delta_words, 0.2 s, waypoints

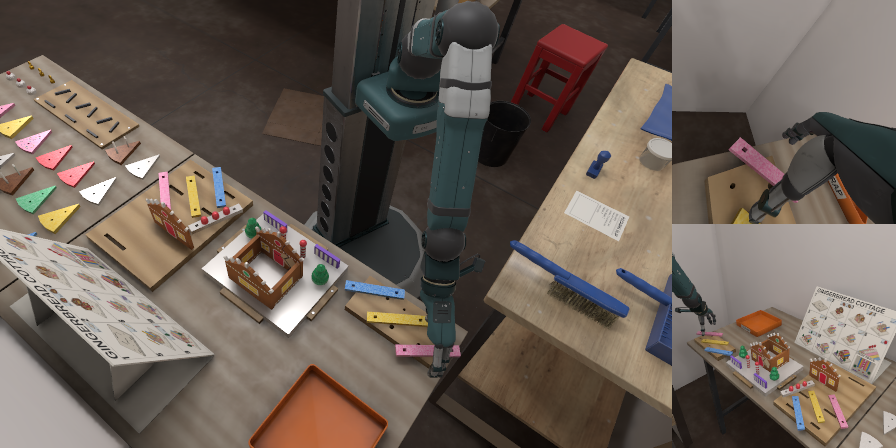R 258 881 375, 0 100 0, 0 0 -100, 96, tips 15 -12 123, 23 104 125, 6 106 125. Base. Camera 941, 5 79 61, 100 -7 0

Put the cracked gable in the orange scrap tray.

R left 15 up 5 away 9 cw 1 close 20t500516501i500488500m500488500 B500500500
